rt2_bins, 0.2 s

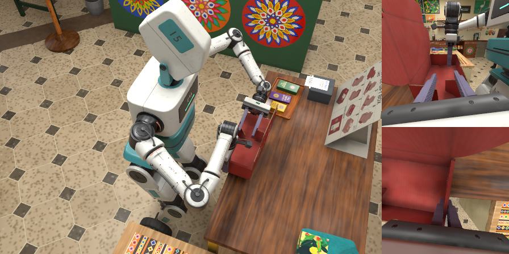R 352 -92 879, 3 -6 -100, -6 -100 5, 11. L 382 108 915, -4 -98 -19, -99 1 14, 55. Base. Camera 544 -918 2233, -25 57 -78, 93 37 -2

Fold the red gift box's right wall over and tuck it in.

0 128 128 128 128 128 127 244 128 128 128 128 128 128 145 128 128 128
